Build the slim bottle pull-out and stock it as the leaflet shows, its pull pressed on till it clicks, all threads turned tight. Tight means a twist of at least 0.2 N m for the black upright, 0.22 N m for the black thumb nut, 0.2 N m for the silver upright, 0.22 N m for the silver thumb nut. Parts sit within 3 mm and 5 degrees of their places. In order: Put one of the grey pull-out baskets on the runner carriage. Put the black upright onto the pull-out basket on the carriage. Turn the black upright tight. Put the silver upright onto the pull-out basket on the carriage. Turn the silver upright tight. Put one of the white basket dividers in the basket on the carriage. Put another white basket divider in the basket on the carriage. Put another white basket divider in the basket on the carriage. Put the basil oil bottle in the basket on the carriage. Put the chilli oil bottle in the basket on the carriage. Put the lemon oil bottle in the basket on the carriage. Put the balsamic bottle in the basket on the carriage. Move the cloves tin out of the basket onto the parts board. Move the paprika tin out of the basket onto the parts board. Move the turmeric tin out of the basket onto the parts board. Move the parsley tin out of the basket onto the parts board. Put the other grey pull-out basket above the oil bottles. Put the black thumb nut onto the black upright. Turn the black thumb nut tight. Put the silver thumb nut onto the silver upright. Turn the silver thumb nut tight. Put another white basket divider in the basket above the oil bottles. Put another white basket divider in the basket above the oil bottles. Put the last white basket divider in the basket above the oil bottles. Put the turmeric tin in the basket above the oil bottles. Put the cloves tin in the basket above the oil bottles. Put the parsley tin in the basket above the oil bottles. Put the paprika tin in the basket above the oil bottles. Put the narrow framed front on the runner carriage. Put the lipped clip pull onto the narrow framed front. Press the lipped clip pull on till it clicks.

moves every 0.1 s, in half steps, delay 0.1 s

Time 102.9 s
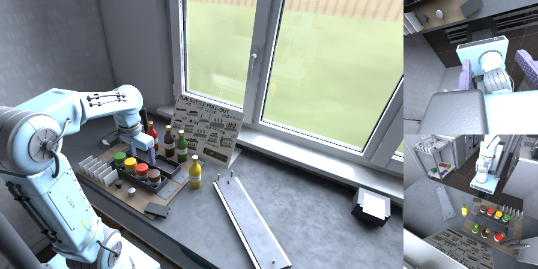C536 R446631405500600501584501446072e427558329

hold
R500502500
Re500490504
Re502478506
Re503470508
Re503466510
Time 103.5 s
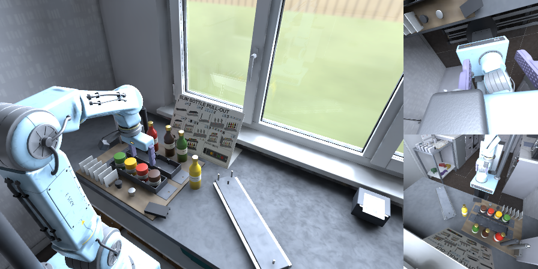C536 R446632405500600500584501446072e427556329

Re503464512
R500500500e503464514
Re503466514
Re501472510
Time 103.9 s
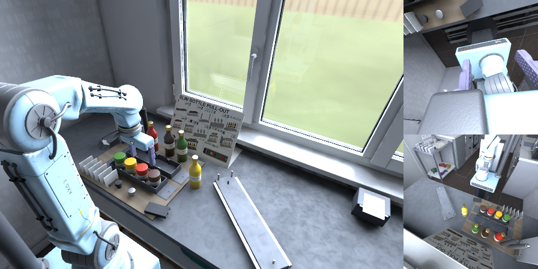C536 R446632405500600500584501446072e428548332

R500498498e501480508
hold
hold
hold
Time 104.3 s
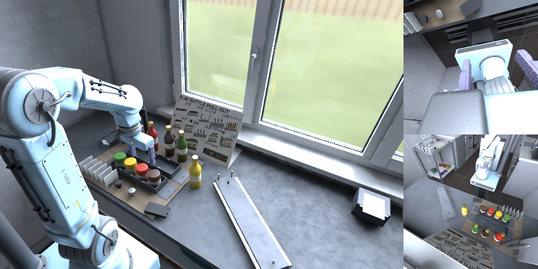C536 R446632405500600500584501446072e428544334

hold
R497514516500490500460
R493532536500478500460
R489550557500466500460
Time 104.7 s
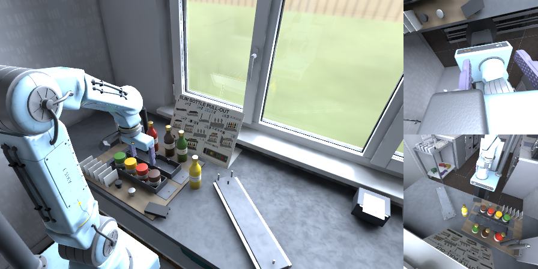C536 R445634408500600500587501450067e429544336

R488564573500456500460
R485576585500448500470
R484582593502444500500
R483582593502444500500
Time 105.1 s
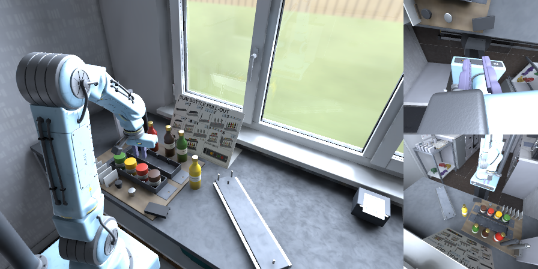C536 R443649424500600500599500483018e432546358

R483584593502442500500
R483584593502444500500
R484584593500444500500
R482584595500442500500
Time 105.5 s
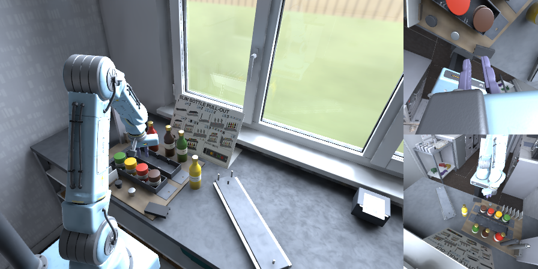C536 R439667445499600500597501526018e436555385

R482584597502442500500
R484584595502442500500
R485584591502444500500
R485584581502452500500
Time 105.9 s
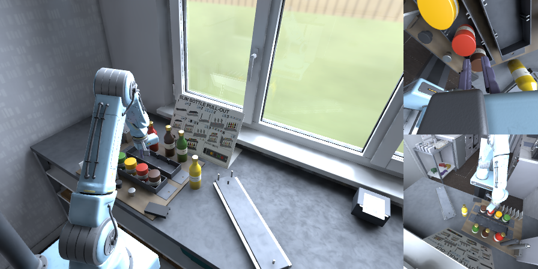C536 R435686465499600499576501565018e440572408

R489580567502460500500
R492564548502470500500
R495546532502482500500
R499522516502492500500
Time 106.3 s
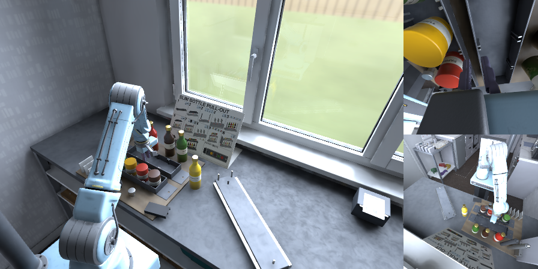C536 R432702478499600500556501583018e442589423

R500506506
hold
hold
hold
hold
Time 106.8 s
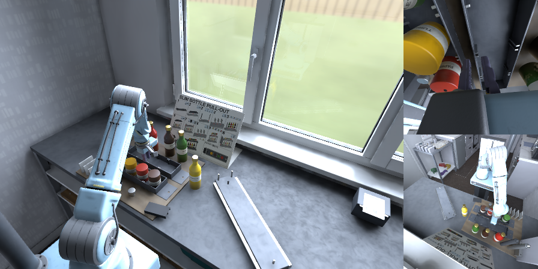C536 R432704479499600500555500584018e442592425

hold
R502516498
R504532498
R504536500
R502528504
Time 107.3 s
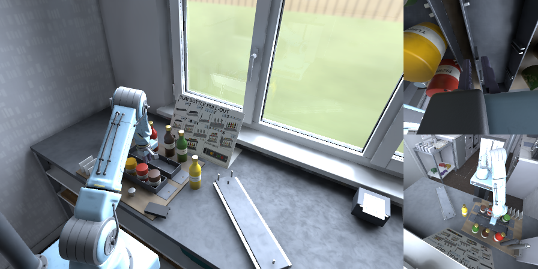C536 R433708479499600500555500584018e442594426

R502520504
R504514506
hold
hold
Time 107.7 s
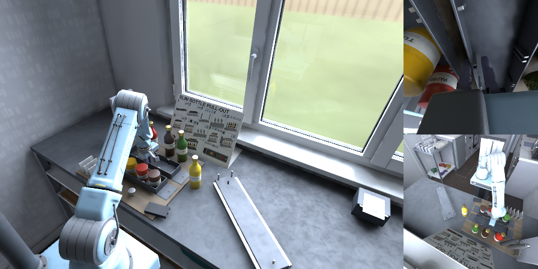C536 R433713480499600500555500584018e443598428

hold
R500500500500500500482
hold
hold
hold
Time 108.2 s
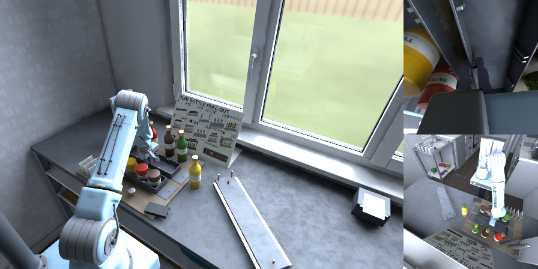C536 R433713480499600500555500584009e443598428

hold
hold
R500490498
R500474498
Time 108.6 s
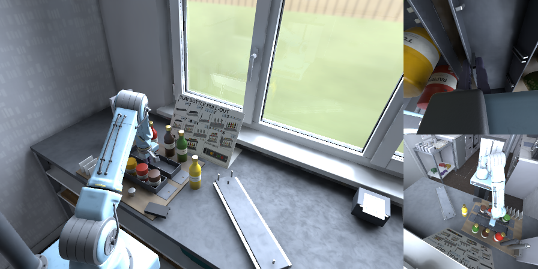C536 R433712480499600500555500584009e443598428

R502448500
R504422498
R508400497
R510384495502502498500
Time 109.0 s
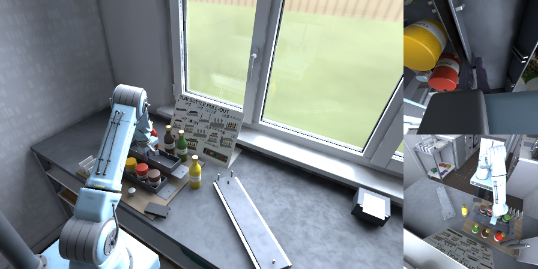C536 R434700479499600500555501584008e443592424

R513376491
R515374489500502500500
R526384480500506500500
R545400467500508500500
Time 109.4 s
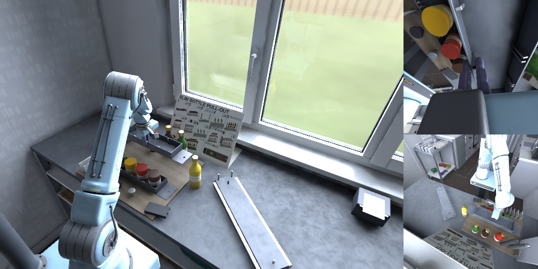C536 R437673477499600500556500583008e444576412

R566434449500512500500
R588472435500516500500
R598494426500518500500
R600502426500518498500
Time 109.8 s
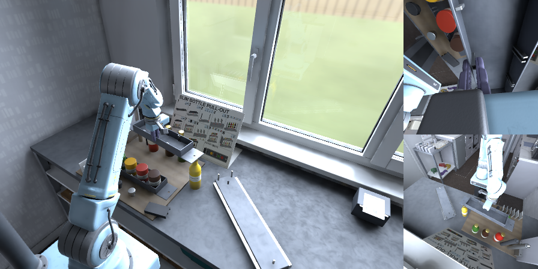C536 R453662465499600500564501577008e449566398

R598502426500518498500
R600502424500518498500
R598500424502518498500
R598500426502518500500
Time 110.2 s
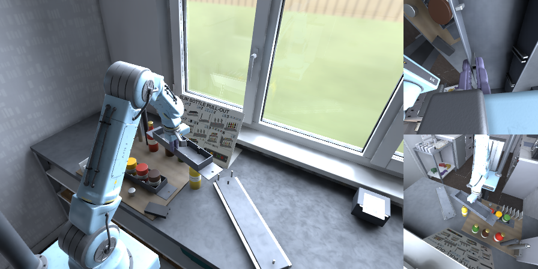C536 R475663448499600500574500567008e457561388

R600500424500518500500
R600500424500520498500
R596500425500518498500
R596502425500518498500
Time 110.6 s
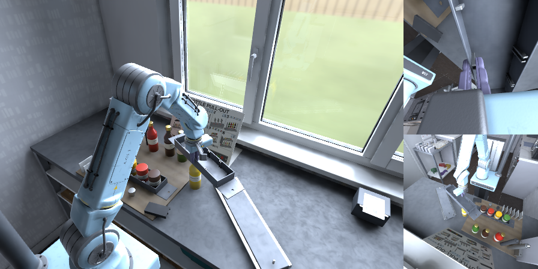C536 R497663431499600501583500556008e465559378

R600504426500518498500
R598508428500518500500
R594526431500518500500
R583552438500516498500
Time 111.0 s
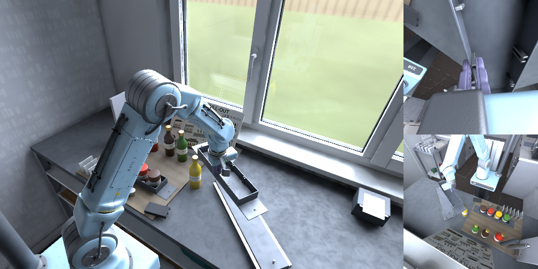C536 R519665415499600501590501544008e474560372

R575574444500514498500
R568582447500512498500
R558588454500510498500
R543590467500508498500
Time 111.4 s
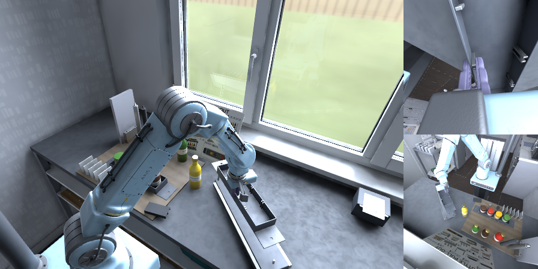C536 R536683402499600500594501534008e489569370

R526578482
R511560493500502498500
R502536500
R500512502
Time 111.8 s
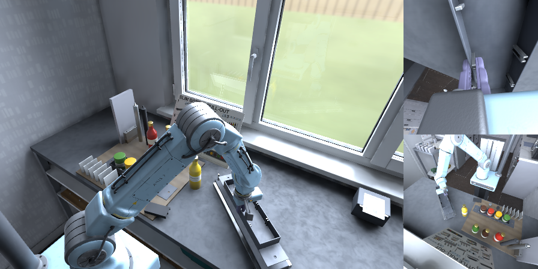C536 R541699398499600500595501531008e500581372

hold
hold
hold
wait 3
R500504500502500498500
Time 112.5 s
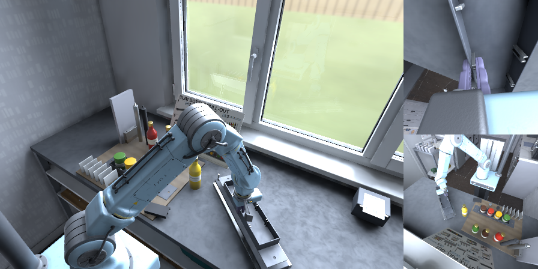C536 R541700399499600500595500531008e501582372

R502510500504500496500
R502514498
R500514498
R500516500
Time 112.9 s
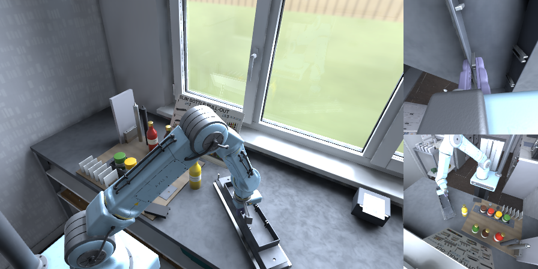C536 R541702399501600502595499531008e502583372

R500516500
R500516500
R500516500
hold
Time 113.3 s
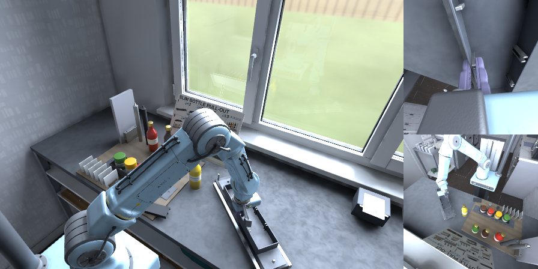C536 R541707399501600502595499531008e504586373

R500500500
hold
hold
R500500500500500500510
hold
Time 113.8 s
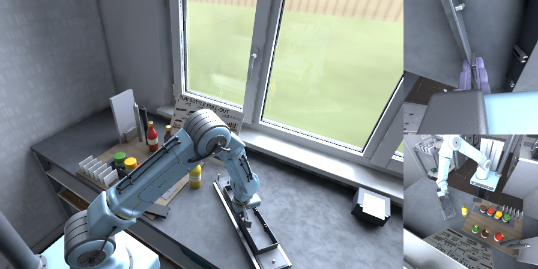C536 R541707399501600501595499531008e504587374

hold
hold
R498492500
R496476500
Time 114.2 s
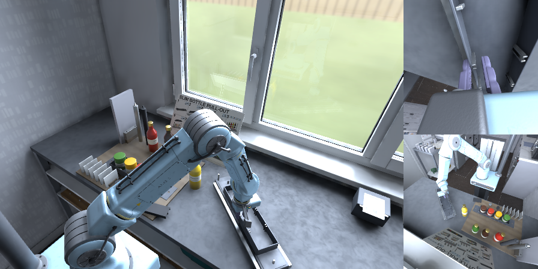C536 R541707399501600501595499531019e504587374

R492452503e472466498
R489428513500498500500
R477422538500494500500
R459432567500490500500
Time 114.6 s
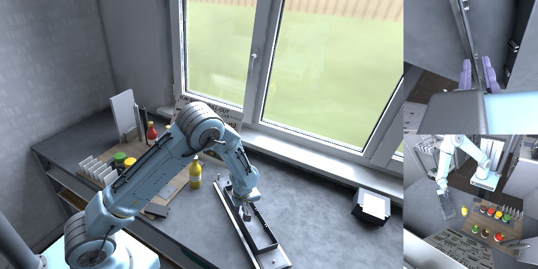C536 R539697400501600502595499532019e499580373

R445442588500488500500
R442450594498488500500
R444452594498486502500
R442452596500486502500
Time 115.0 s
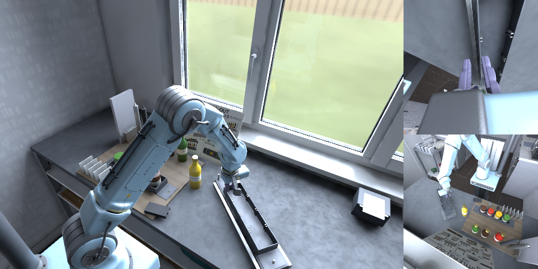C536 R529684417501600501592498539019e487572379

R442452596500488500500
R442454594500488500500
R440454598500486500500
R442452594500486500500
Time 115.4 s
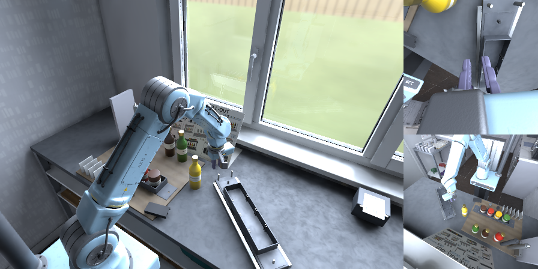C536 R515673438500600501587499549019e477570387

R442452594500488500500
R442454596500488502500
R442454598500486502500
R444454594500486500500
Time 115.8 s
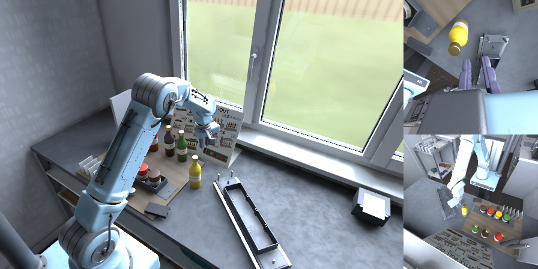C536 R502662460500600501582500557019e470571395

R445454590500488500500
R449460584500490500500
R460468569500490500500
R472476548500492500500
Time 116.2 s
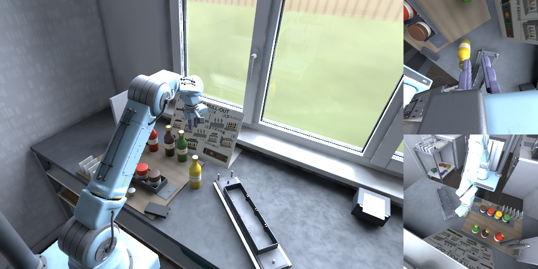C536 R490652480500600501576500565019e464577405

R482484529
R493494511
R500500502
hold
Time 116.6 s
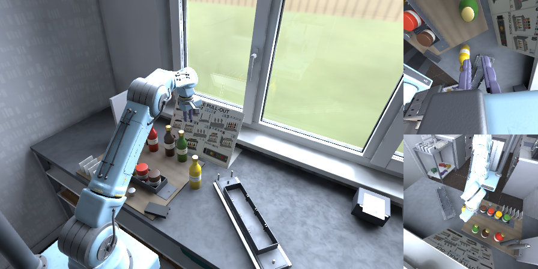C536 R485648487500600501574500567019e462580410

hold
B500503500
B500510500
B500521500
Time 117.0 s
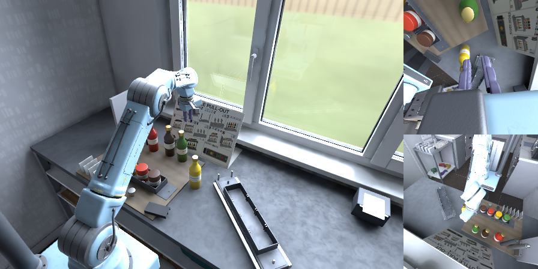C536 R485649487499600501574500567019e462580410

R498500502 B500533500
B500542500
B500551500
B500557500
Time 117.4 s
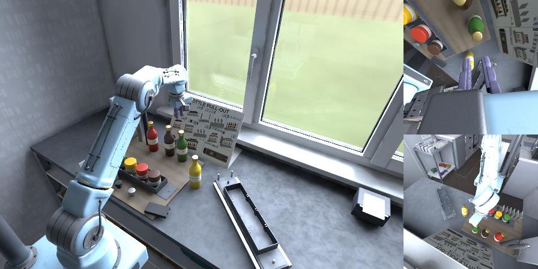C536 R472648495499600501574500567019e451580417

B500561500
B500563500
B500563500
B500561500
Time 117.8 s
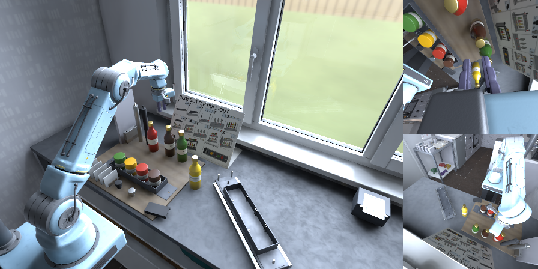C536 R449649510499600501574500567019e428580431

B500556501
B500550500
B500543500
B500533500
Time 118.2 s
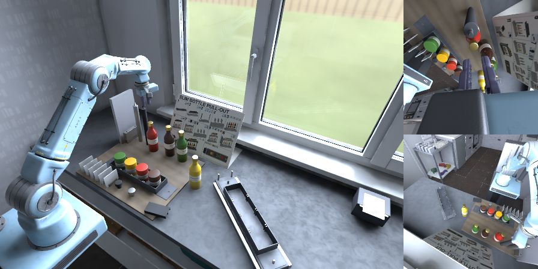C536 R428649523500600501574500567019e407580445

B500523500
B500512500
hold
hold
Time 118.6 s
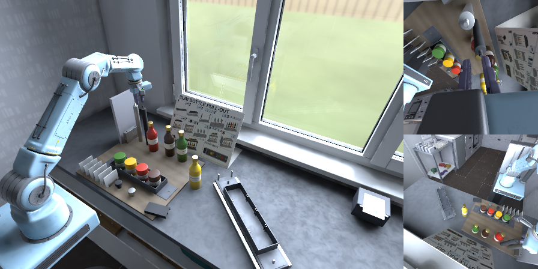C536 R421649528500600501574500567019e398580451

hold
hold
hold
hold
R504504498500500500519
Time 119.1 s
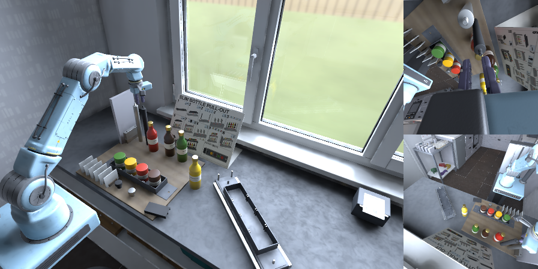C536 R421649528500600501574500567019e398580451

R506510496
hold
hold
hold
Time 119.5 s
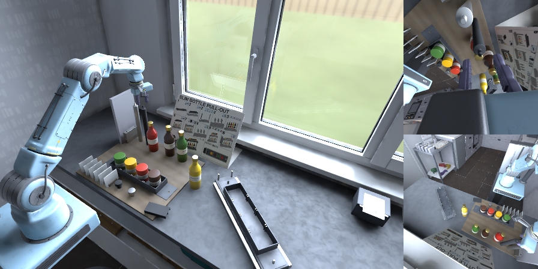C536 R422650527499600501574500567038e398581451

hold
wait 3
R500520498
R500540498
R502554500
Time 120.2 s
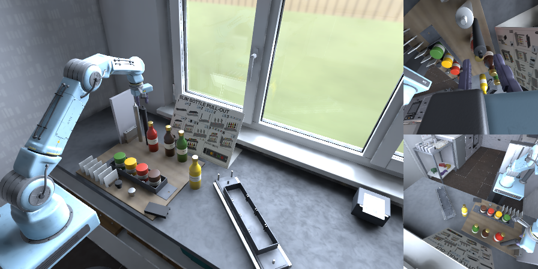C536 R422653527500600501574500567038e398581451

R502560500
R500554500
R500540500
R504526502
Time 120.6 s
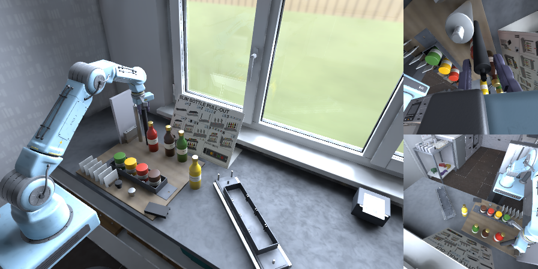C536 R422664527500600501574500567038e400584453

R506516504
R504506504
hold
hold
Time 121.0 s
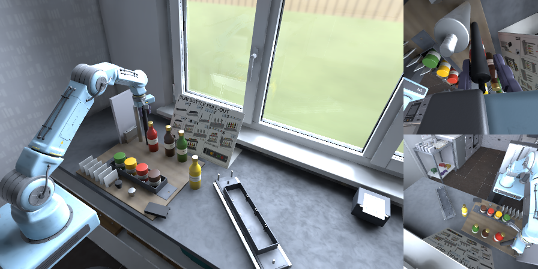C536 R423668528500600501574500567038e401587455

R500500500500500500462
hold
hold
hold
hold
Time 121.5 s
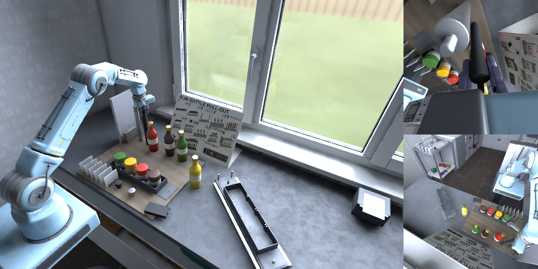C536 R423668528500600501574500567026e401587455

hold
R500492500
R500476500
R500452500
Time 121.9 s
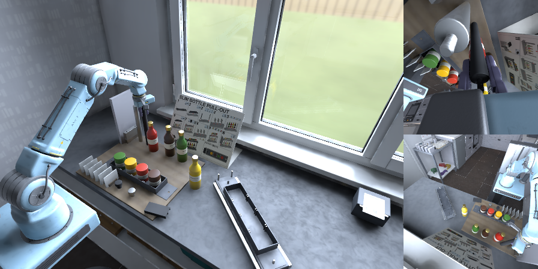C536 R423667528500600501574500567025e401586455

R500428498
R502408496500498500500
R506392496500496500500
R509384493500494500500
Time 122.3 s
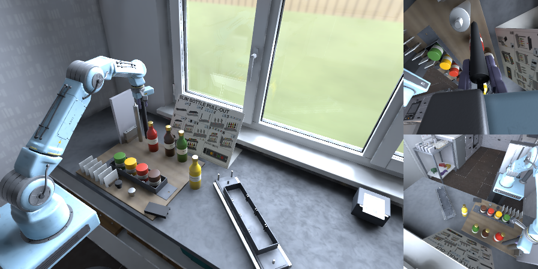C536 R423652528499600501573500568025e399582451

R509382489500494500500
R514384481500488500500
R522390470500480500500
R536420449500468500500
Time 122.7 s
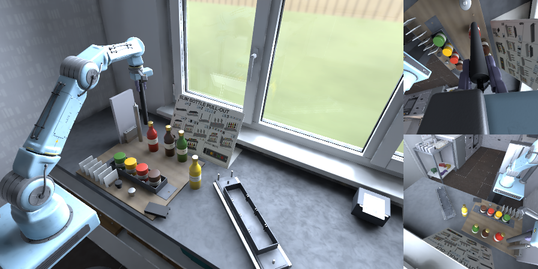C536 R425626525499600500569500572025e398577448

R552462422500452500500
R564494405500442500500
R568508401500440500500
R564510405500442500500
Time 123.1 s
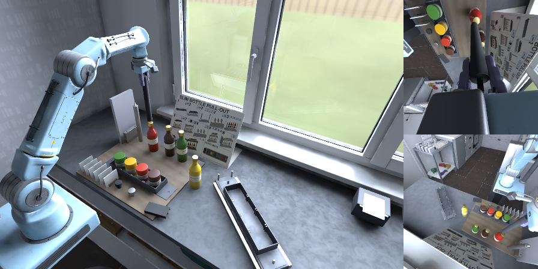C536 R436616509500600500541500591025e402568435

R557508414500446500500
R548506430500454500500
R536506449500468500500
R521504470500482500500
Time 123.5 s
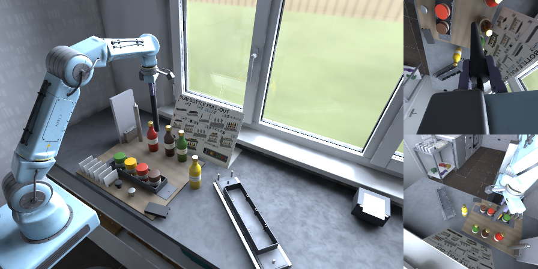C536 R448618492500600500506500600025e406562421

R507500489500492500500
hold
hold
hold
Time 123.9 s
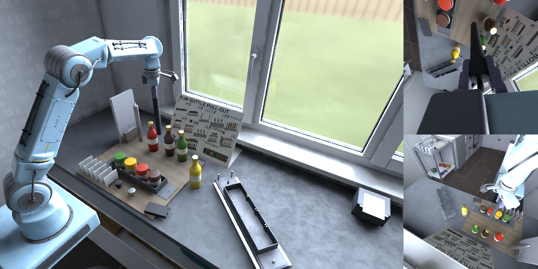C536 R452619486500600500493500600025e407561418

B500496500
B500486500
B500473500
B500460500
